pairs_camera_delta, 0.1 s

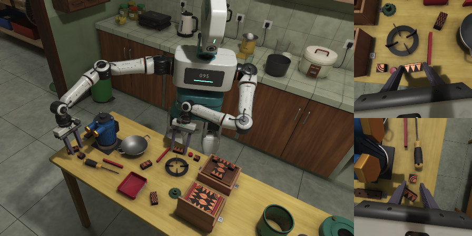R -536 166 1300, 8 82 57, -50 53 -68, 47. L 11 175 1389, -19 93 32, -94 -26 20, 69. Base. Camera 1056, 7 -76 -65

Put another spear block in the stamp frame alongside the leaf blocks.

R: position x=+0 y=+0 z=+0 | L: position x=+0 y=+0 z=+0 rotation rx=+0.0 ry=-0.1 rz=-0.1 grip=-21 | base forward=+0 left=+0 turn_left=+0.0
